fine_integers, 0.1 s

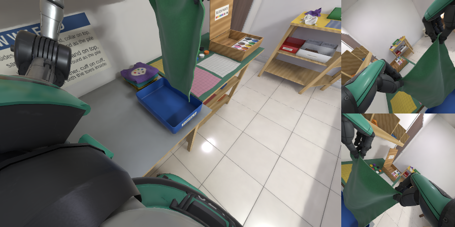R 495 199 470, 30 1 -95, 95 4 30, 0, tips 16 41 125, 23 52 126, 5 49 125, -13 47 122, -27 48 110. L 546 377 468, 25 -17 -95, -80 52 -30, 0, tips 18 -40 124, 21 -53 126, 5 -48 126, -12 -47 122, -28 -49 109. Base. Head 32 49. Camera 110 42 527, 48 35 -81, 52 -85 -5
49500,19938,47007,20090,21003,3220,0,1601,4076,12460,2343,5232,12632,456,4874,12462,-1260,4654,12177,-2709,4847,10955,54630,37686,46819,-14107,26148,-4076,0,1805,-4028,12447,2080,-5251,12628,532,-4830,12593,-1223,-4692,12203,-2789,-4933,10936,0,0,0,5503,8485

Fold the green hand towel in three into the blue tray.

49892,19819,44619,20229,21173,3076,0,1941,7277,10742,1806,2929,11575,498,4020,12017,-1260,4648,12177,-2701,4844,10955,55070,37554,44539,-14186,26292,-3696,0,1942,-7278,10738,1902,-3238,11751,478,-3784,12020,-1223,-4729,12204,-2763,-5007,10935,-1,0,-2,5512,8487
